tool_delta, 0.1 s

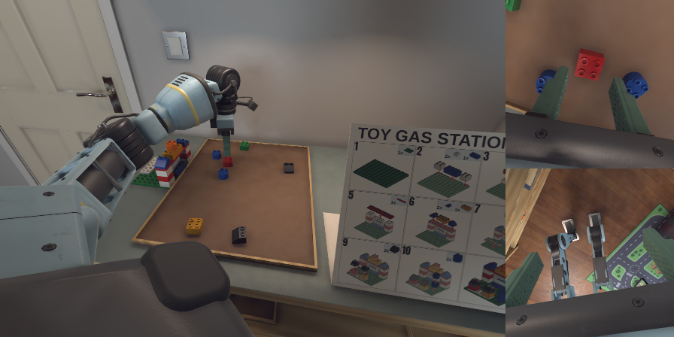R 249 246 -69, 0 100 0, 60 0 -80, 110. L -82 354 632, -1 100 0, 10 0 -100, 46. Base. Head 53 34. Camera 423, 0 57 82, 100 0 0

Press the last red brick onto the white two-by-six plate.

R500500500 L499500515500500502500 B500500500
